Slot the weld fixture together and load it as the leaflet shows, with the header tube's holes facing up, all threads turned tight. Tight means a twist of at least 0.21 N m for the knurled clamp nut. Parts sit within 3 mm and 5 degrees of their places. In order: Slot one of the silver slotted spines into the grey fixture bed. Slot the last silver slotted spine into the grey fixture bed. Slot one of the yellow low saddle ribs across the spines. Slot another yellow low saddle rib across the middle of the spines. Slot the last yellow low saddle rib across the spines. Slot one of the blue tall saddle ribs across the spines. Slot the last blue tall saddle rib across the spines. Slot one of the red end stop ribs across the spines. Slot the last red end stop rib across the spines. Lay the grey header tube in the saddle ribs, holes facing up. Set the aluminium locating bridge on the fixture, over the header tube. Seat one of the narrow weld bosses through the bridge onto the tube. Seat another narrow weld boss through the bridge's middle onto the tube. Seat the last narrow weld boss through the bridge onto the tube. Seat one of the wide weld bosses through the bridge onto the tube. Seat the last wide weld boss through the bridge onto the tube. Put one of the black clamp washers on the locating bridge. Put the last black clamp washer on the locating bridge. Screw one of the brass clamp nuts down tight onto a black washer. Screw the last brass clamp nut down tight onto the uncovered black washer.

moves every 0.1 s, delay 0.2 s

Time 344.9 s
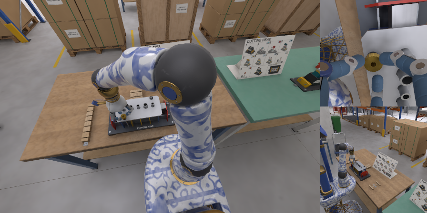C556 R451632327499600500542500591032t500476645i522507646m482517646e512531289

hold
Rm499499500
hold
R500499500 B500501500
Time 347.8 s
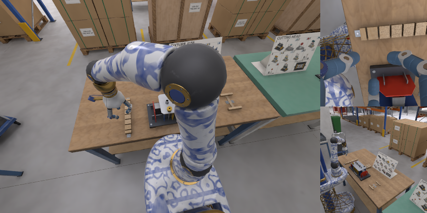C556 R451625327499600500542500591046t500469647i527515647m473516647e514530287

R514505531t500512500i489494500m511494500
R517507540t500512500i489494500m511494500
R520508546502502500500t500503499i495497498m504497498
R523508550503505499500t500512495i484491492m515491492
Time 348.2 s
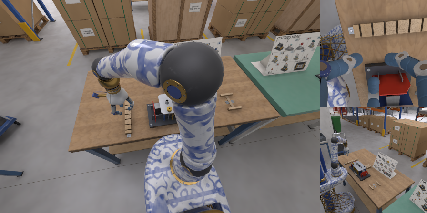C556 R454626335499600500542501591033t500476647i521512647m478513647e513531289

R523508551505507499500t500504500i497498500m503498500
R523509552507509499500t500508497i490494495m510495496
R523509551509512499500t500496502i505503503m495503503
R523508551510513499500t500502499i497498499m502499499
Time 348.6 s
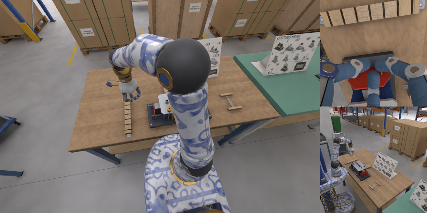C556 R463630355500600503547497588006t500487644i508505643m490505643e511534298

R522508551511514499500t500509496i490494494m510494494
R523508552512515499500t500499501i501500501m499500501
R522509551512516500500t500495503i507504504m494503504
R522509551513516501500m494504504
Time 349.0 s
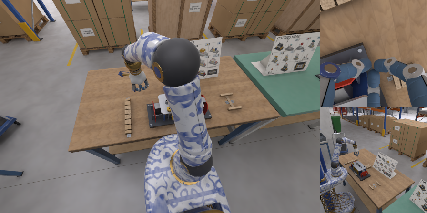C556 R472633377503599515562486577001t500490644i506503643m493504643e509537305

R522510551514516502500
R522511550514516502500
R522512550513515503500
R522513551513514503500
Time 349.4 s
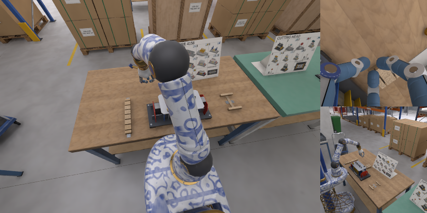C556 R481637399507595530578476558013t500485646i512507646m487507646e506543313

R522514551512513503500
R521516550511511504500
R521520548510509504500
R520523545509508503500
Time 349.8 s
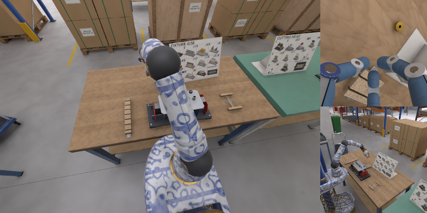C556 R490643421511590543589472536014t500485647i513507647m487507647e503552323

R515527537507506502500
R510528527505504502500
R506526515
R502522506
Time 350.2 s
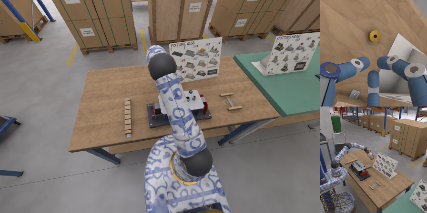C556 R498652439513585551594472522014t500485647i513507647m487507647e503565335

R499513501
R499504500501500500500
hold
hold
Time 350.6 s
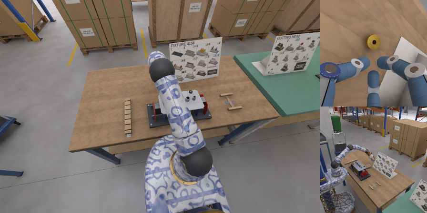C556 R500661444513584552594473520014t500485647i513507647m487507647e503571339

R500500509
R501501520501499500500
R502505529
R502508533
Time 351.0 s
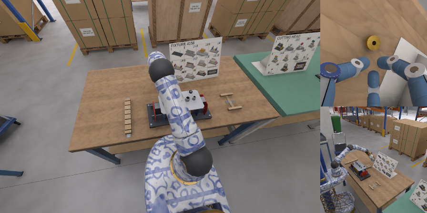C556 R500661445513584553594473520014t500485647i513507647m487507647e503572340

R501515532502500500500
R501520527
R501521517
R501518508501499500500
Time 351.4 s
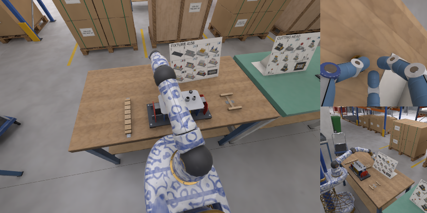C556 R500664458513584553594472520014t500485647i513507647m487507647e506588348

R499510499
R497503493
R496500487
R496500483
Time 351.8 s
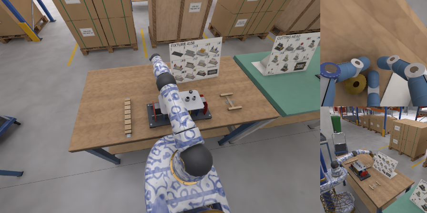C556 R501672462513583554594472520013t500486646i513507647m487507647e508598351

R495500477
R493500473
R492500469
R493499467t500499501
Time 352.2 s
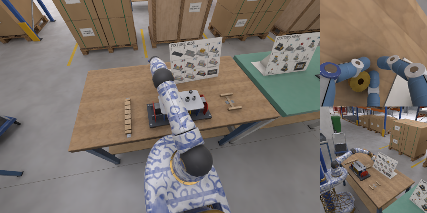C556 R499672455513583555594472520013t500486646i513507647m487507647e504588347

R492500466
R492500467
R492500468t500499500
R493500470
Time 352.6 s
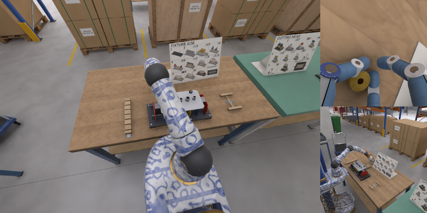C556 R496672442512582555594472520014t500485647i513507647m487507647e497576339

R493500474
R494500479
R496500484
R498499489
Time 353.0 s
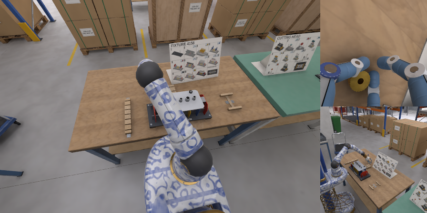C556 R493672429512583555594472521014t500485647i513507647m487508647e491569331

R499493495
R500486500
R500482501497500501500t500501500
R500483500494500502500e521487504
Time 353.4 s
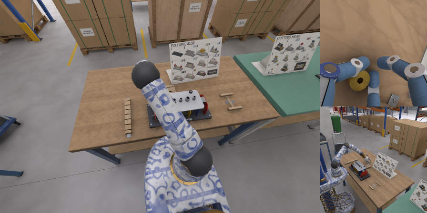C556 R492671424513583555594472520014t500484647i513507647m487508647e489566328

R500487498489501502500e526490509
R499490497486501503500e527495512
R499492496484500504500
R499494495482500505500
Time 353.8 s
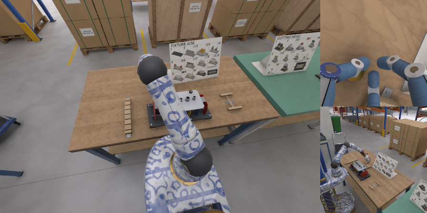C556 R491664424511587548594475522014t500485647i513507647m487507647e496562329

R499496495481500505500
R498497495481500506500
R498499495483500505500
R499499496485501504500
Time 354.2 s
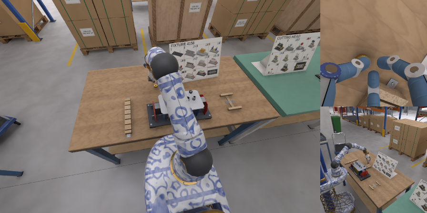C556 R491662421507596525595486527014t500485647i513507647m487507647e505564336

R499500497488501503500
R500500498491500503500
hold
hold
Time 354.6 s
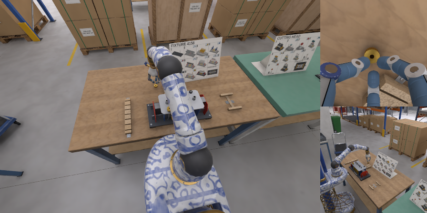C556 R490661419501600504596497527014t500485647i513507647m487507647e510571342

hold
R500499500500495500500t500497500i502502500m498501500
R500498500500489500500t500492500i507504500m493504500
R500497500500482500500t500487500i512507500m489507500
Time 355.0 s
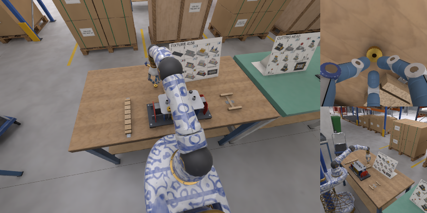C556 R490661418500600500596500528014t500485647i513507647m487507647e511573343

R500496500500476500500t500487500i512507500m488507500
R500495500500471500500
R501495500499469500500
R500495500499468500500
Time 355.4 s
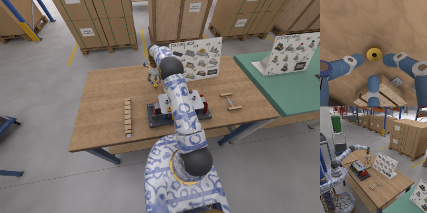C556 R490660418500600500587500550037t500473647i523513647m478513647e512573344

R500495500500467500500
R500495500500467500500
R500496500500468500500
R500498501499470500500
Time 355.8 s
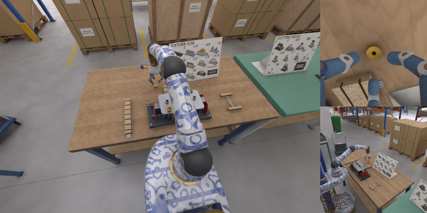C556 R490658418500600500555500584046t500469647i527515647m473516647e514572344

R501499500499473500500
R501501500500478500500
R499504500500484500500
R500509500500491500500
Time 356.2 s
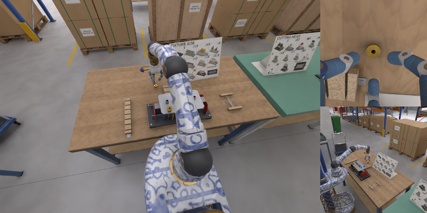C556 R490657419500600500514500599046t500469647i527515647m473516647e516573345

R500513500
R500509499
R500503499500500500500
hold
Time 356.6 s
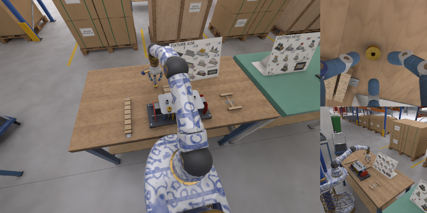C556 R490660419500600500498500600046t500469647i527515647m473516647e517574345

hold
R501506501
R501514501
R501520501
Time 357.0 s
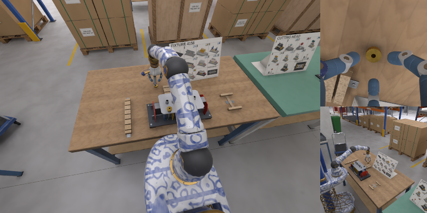C556 R490661418500600500498500600046t500469647i527515647m473516647e517574345

R501522500
R501519500
R501514500
R500507500
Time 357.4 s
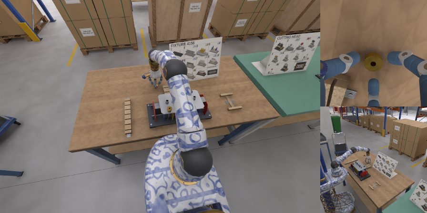C556 R491670419500600500498500600046t500469647i527515647m473516647e516578347

hold
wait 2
Rt500505500i496498500m504497500
hold
Rt500505500i496498500m504498500
